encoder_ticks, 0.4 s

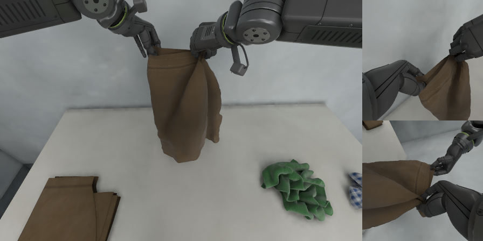R joints 124 40 -108 111 75 -44 1, 564 -63 1282, 62 -17 -77, 32 95 5, 1, tips 13 35 103, 18 50 106, 0 48 106, -11 42 103, -23 42 92. L joints 121 39 -105 98 98 -54 56, 564 68 1281, -7 -33 -94, -98 20 0, 0, tips 9 -43 100, 18 -49 106, 1 -51 106, -10 -44 103, -24 -44 92. Torso joints 837. Base. Head 0 49. Camera 133 0 1505, 66 0 -75, 0 -100 0
3458,2499,818,3308,2897,1549,2061,1,13,35,103,18,50,106,0,48,106,-11,42,103,-23,42,92,3421,2495,856,3158,3160,1438,2681,0,9,-43,100,18,-49,106,1,-51,106,-10,-44,103,-24,-44,92,837,0,0,2048,2048,2602

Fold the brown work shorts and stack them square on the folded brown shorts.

3460,2498,818,3306,2899,1545,2060,0,19,71,79,16,25,94,4,34,99,-11,41,102,-23,42,92,3424,2495,854,3156,3164,1437,2678,0,18,-70,80,16,-25,93,4,-37,99,-10,-43,102,-23,-44,92,836,0,0,2048,2048,2602
